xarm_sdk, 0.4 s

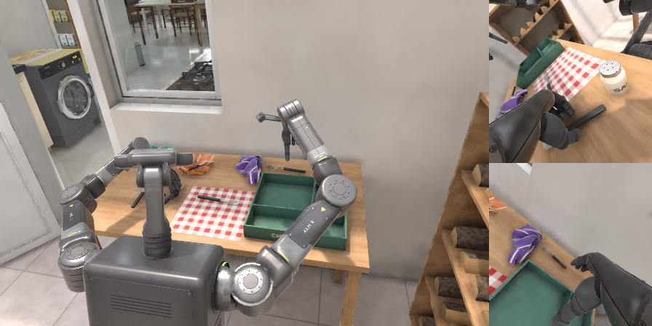R 701 -249 971, 0 0 -100, 100 0 0, 96, tips 15 -12 123, 21 106 124, 4 106 125, -13 107 122, -28 104 102. L 611 233 785, 0 0 -100, 21 98 0, 29, tips 15 -26 124, 21 -70 125, 4 -71 126, -13 -69 121, -28 -70 109. Base. Camera -382 -347 1605, 82 21 -53, 20 -98 -6
right.set_servo_cartesian([701.2, -249.3, 971.0, -180.0, 0.1, 89.9])
right.set_gripper_position(850)
right.move_thumb(15.0, -12.1, 123.1)
right.move_index(21.1, 105.7, 124.2)
right.move_middle(4.0, 106.4, 125.3)
right.move_ring(-12.5, 106.8, 121.6)
right.move_little(-28.1, 104.4, 102.2)
left.set_servo_cartesian([610.8, 233.0, 785.0, 180.0, 0.0, 167.7])
left.set_gripper_position(254)
left.move_thumb(15.1, -26.4, 124.5)
left.move_index(21.0, -69.6, 125.3)
left.move_middle(3.7, -70.5, 125.6)
left.move_ring(-12.6, -68.9, 121.4)
left.move_little(-27.8, -70.4, 109.2)
base.move(0.0, 0.0, 0.0)

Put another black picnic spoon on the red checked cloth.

right.set_servo_cartesian([701.1, -249.1, 971.2, -180.0, 0.1, 89.9])
right.move_thumb(14.9, -12.0, 123.1)
right.move_index(21.1, 105.6, 124.2)
right.move_middle(3.9, 106.3, 125.3)
right.move_ring(-12.6, 106.7, 121.6)
right.move_little(-28.2, 104.3, 102.2)
left.set_servo_cartesian([609.1, 232.3, 774.7, 180.0, 0.0, 167.7])
left.set_gripper_position(221)
left.move_thumb(15.3, -29.7, 124.2)
left.move_index(21.0, -67.7, 125.3)
left.move_middle(4.7, -69.6, 125.0)
left.move_ring(-12.6, -68.2, 121.4)
left.move_little(-27.7, -69.9, 109.2)
